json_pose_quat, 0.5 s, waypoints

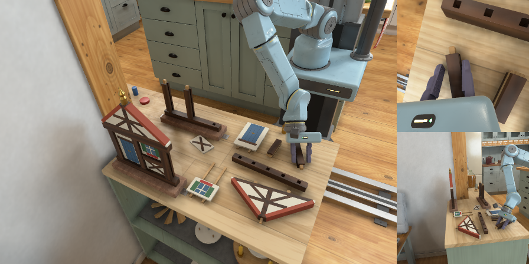R 569 107 16, 60 31 -74, 45 -89 0, 36. Base. Camera 1226 212 716, -60 -44 -67, -52 85 -9
{"arm": {"position": [0.569, 0.107, 0.016], "rotation": [0.086, -0.906, -0.216, -0.353], "gripper": 0.036}, "base": [0.000, 0.000, 0.000]}

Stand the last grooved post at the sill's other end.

{"arm": {"gripper": 0.000}}
